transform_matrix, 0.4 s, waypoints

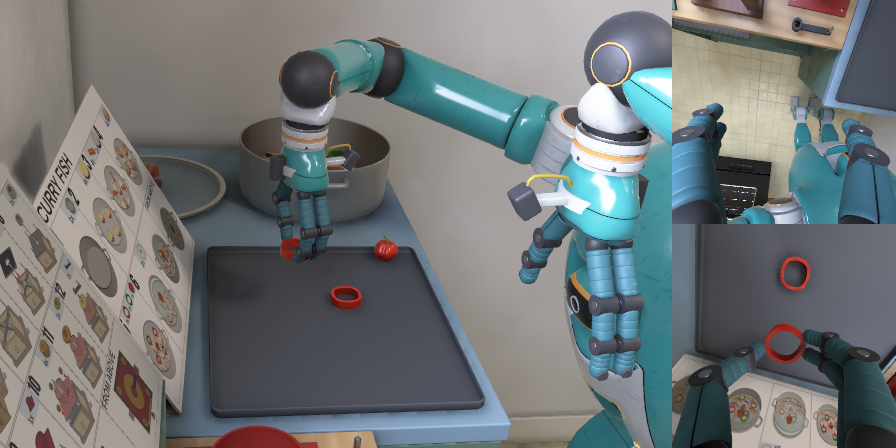R 520 -192 110, 0 -1 -100, -25 97 -1, 40, tips 0 -29 146, 12 28 146, -12 28 147. L 376 244 264, 0 0 -100, 0 -100 0, 126, tips 0 75 145, 12 -74 147, -12 -74 147. Base. Camera 776 783 651, -27 -85 -45, -96 26 8
right matrix: -0.967 -0.254 0.001 0.520 -0.254 0.967 -0.015 -0.192 0.002 -0.014 -1.000 0.110; gripper: 0.040; thumb: 0.000 -0.029 0.146; index: 0.012 0.028 0.146; middle: -0.012 0.028 0.147
left matrix: 1.000 0.002 0.000 0.376 0.002 -1.000 -0.003 0.244 0.000 0.003 -1.000 0.264; gripper: 0.126; thumb: 0.000 0.075 0.145; index: 0.012 -0.074 0.147; middle: -0.012 -0.074 0.147
base: 0.000 0.000 0.000

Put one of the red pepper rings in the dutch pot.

right matrix: -0.980 0.198 -0.015 0.468 0.198 0.980 -0.016 -0.292 0.011 -0.018 -1.000 0.128; gripper: 0.026; thumb: 0.000 -0.026 0.145; index: 0.012 0.026 0.146; middle: -0.012 0.025 0.146
left matrix: 1.000 0.002 0.000 0.376 0.002 -1.000 -0.002 0.244 0.000 0.002 -1.000 0.264
